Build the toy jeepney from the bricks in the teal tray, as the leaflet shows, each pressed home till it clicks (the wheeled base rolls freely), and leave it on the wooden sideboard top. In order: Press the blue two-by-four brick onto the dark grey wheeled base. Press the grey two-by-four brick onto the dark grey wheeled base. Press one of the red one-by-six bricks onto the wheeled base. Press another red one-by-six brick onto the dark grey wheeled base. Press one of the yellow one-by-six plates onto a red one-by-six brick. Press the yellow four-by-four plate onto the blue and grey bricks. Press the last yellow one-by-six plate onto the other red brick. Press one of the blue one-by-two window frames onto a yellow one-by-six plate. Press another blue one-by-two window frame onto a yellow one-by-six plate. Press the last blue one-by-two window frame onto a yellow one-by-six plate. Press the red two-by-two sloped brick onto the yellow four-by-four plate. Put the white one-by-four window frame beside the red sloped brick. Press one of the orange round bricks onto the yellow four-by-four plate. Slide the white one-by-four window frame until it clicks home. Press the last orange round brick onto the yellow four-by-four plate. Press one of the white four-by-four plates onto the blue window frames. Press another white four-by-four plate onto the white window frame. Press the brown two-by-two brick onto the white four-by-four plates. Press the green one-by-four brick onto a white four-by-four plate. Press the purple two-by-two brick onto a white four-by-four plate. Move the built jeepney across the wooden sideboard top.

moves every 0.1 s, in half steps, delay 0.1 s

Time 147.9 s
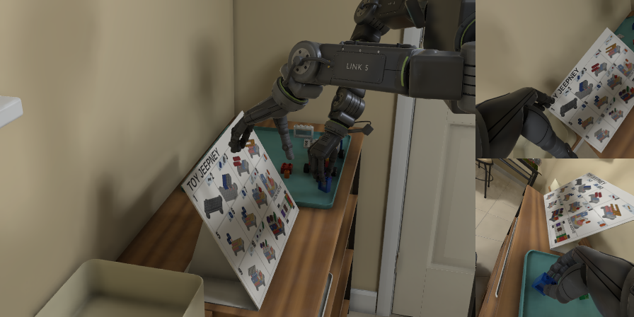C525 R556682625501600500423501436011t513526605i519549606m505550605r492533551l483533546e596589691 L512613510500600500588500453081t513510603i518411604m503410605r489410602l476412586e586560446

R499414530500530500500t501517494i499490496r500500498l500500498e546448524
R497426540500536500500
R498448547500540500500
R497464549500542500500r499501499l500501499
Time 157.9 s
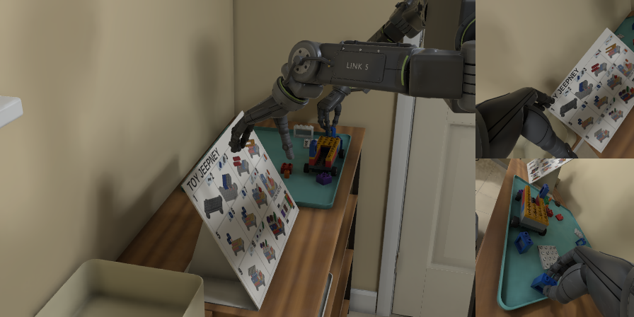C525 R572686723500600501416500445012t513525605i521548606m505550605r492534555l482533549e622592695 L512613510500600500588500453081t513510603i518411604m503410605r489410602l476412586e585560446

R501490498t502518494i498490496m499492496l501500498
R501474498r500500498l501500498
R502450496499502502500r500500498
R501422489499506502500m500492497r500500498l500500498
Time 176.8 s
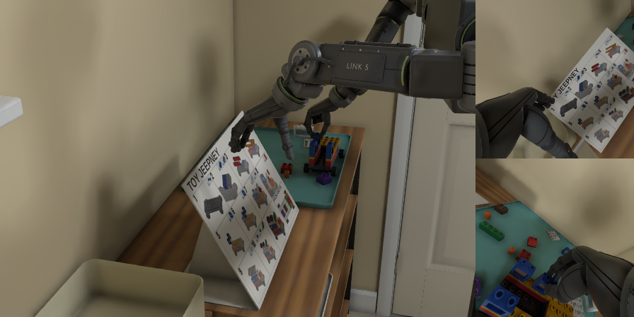C525 R555671670496600500408496538010t512527604i520549606m505551605r492535547l482535542e619576698 L512613510500600500588500453081t513510603i518411604m503410605r489410602l476412586e585560446

hold
hold
hold
hold
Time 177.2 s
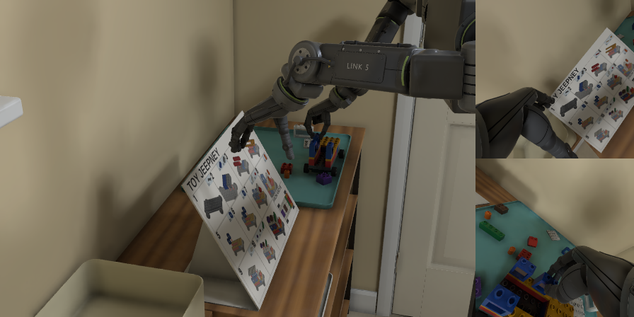C525 R555671670496600500408496538010t512527604i520549606m505551605r492535547l482535542e619576698 L512613510500600500588500453081t513510603i518411604m503410605r489410602l476412586e585560446

hold
R502504501t504522491i497486494m500490495r499501500
R502508501t505524491i497485494m500489495
R502510501t505524490
R503512499
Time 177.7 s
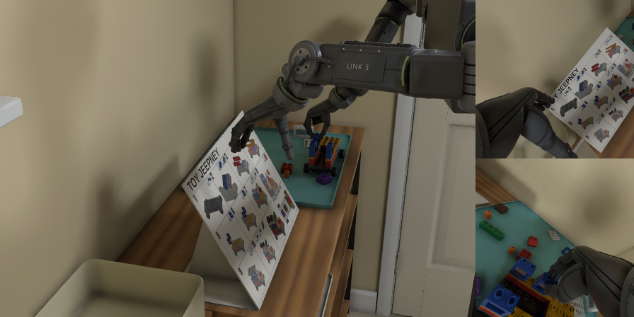C525 R555672670496600500408496538010t513527604i520549606m506550605r491536547l482535542e618576698 L512613510500600500588500453081t513510603i518411604m503410605r489410602l476412586e585560446

hold
R502508501
hold
hold
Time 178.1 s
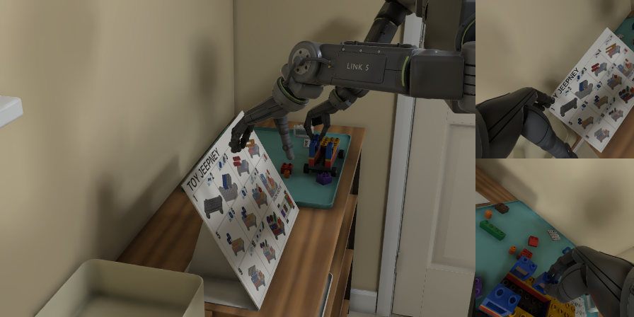C525 R555672670496600500408496538010t513527604i520549606m506550605r491536547l482535542e617576698 L512613509500600500588500453081t513510603i518411604m503410605r489410602l476412586e585560446

R504502502t503518494i498489496m499492497
R504496502t501506498i499496499m500497499
R504494502t500499500i500501500m500501500
R502492501t500499500i500501500
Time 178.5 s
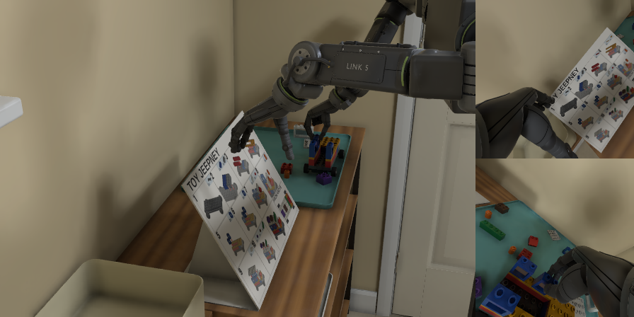C525 R555672670496600500408496538011t513526604i520550606m506551605r491536547l482535542e618576698 L512613510500600500588500453081t513510603i518411604m503410605r489410602l476412586e585560446

R502478501t500499500i500502500m500501500
R496462505t500498500i500502500m500502500
R472452522500496500500t500495500i500506500m500505500r500499501l500499501
R442454544501494498500i500508499m500506500r500498503l501498502
